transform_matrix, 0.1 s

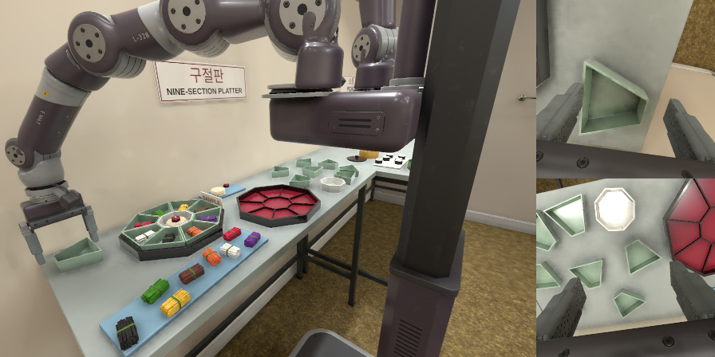R 285 -298 276, 0 0 -100, 0 100 0, 94. L 499 489 59, 0 0 -100, -2 100 0, 90. Base. Camera -167 553 372, 61 -72 -33, -77 -63 -4
right matrix: -1.000 0.000 -0.002 0.285 0.000 1.000 -0.001 -0.298 0.002 -0.001 -1.000 0.276; gripper: 0.094
left matrix: -1.000 -0.018 -0.002 0.499 -0.018 1.000 0.002 0.489 0.001 0.002 -1.000 0.059; gripper: 0.090
base: 0.000 0.000 0.000

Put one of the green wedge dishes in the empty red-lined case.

right matrix: -1.000 0.000 -0.002 0.285 0.000 1.000 -0.002 -0.299 0.002 -0.002 -1.000 0.276
left matrix: -1.000 -0.009 -0.003 0.514 -0.009 1.000 0.002 0.479 0.003 0.002 -1.000 0.060
